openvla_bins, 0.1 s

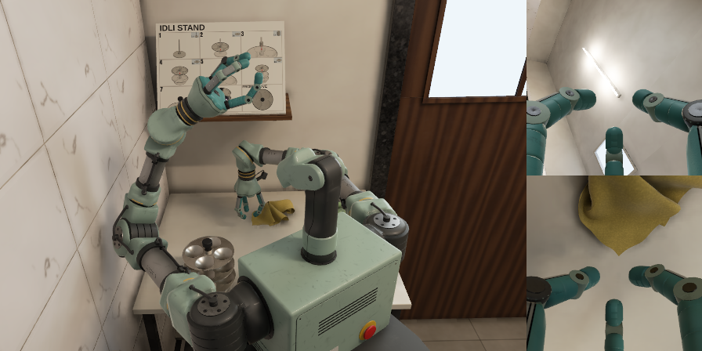R -53 133 1536, 2 87 50, 32 47 -82, 32, tips 0 -24 146, 21 12 147, -21 12 147. L -31 -226 884, 79 -51 -34, -27 -79 55, 40, tips 0 28 146, 24 -14 147, -24 -14 146. Base. Camera 959, -2 -86 -51

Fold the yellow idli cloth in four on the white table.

135 126 131 128 127 128 57 128 128 128 128 128 128 128 128 128 129 128 128 128 128 128 72 128 128 128 128 128 128 128 128 128 128 128 128
